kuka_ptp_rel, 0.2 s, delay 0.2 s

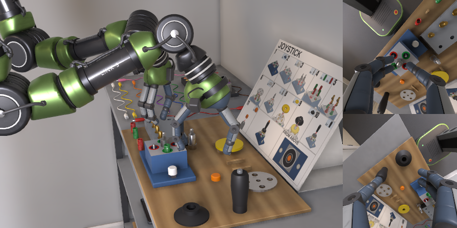R joints 4 4 110 -15 -81 -156, 519 -280 181, -7 4 -100, -86 50 7, 76, tips 0 -47 146, 12 46 147, -12 46 147. L joints -37 11 95 -33 -97 -113, 474 -17 149, -11 -5 -99, 78 61 -12, 25, tips 0 22 146, 12 -20 146, -12 -20 146. Torso joints 776. Base. Camera 272 -1111 601, 20 91 -37, 97 -23 -6

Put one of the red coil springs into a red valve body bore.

R: GRIP(76.9)
L: PTP_REL {A1 3.32, A2 -3.36, A3 -0.98, A4 0.05, A5 2.62, A6 4.03}
L: GRIP(25.4)
